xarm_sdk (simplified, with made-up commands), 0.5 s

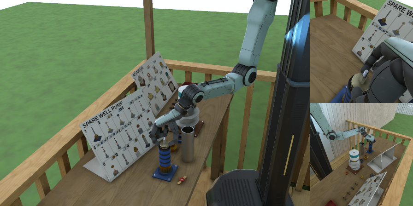R 540 378 165, 3 35 -94, 100 -5 1, 21, tips 23 29 135, 22 83 139, 8 53 77, -14 51 68. Base. Camera 474 1443 994, 8 -86 -50, -100 -7 -4
arm.set_servo_cartesian([539.5, 377.9, 164.8, 179.4, -20.3, 87.1])
arm.set_gripper_position(153)
arm.move_thumb(23.3, 28.5, 134.5)
arm.move_index(21.8, 83.2, 138.6)
arm.move_middle(8.1, 53.4, 77.0)
arm.move_ring(-13.5, 51.4, 67.7)
base.move(0.0, 0.0, 0.0)

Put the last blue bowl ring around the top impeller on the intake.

arm.set_servo_cartesian([539.1, 378.3, 162.0, 179.6, -20.2, 87.1])
arm.set_gripper_position(597)
arm.move_thumb(19.4, -11.9, 147.7)
arm.move_index(19.8, 124.8, 148.3)
arm.move_middle(8.1, 52.2, 89.3)
arm.move_ring(-13.5, 48.7, 79.8)
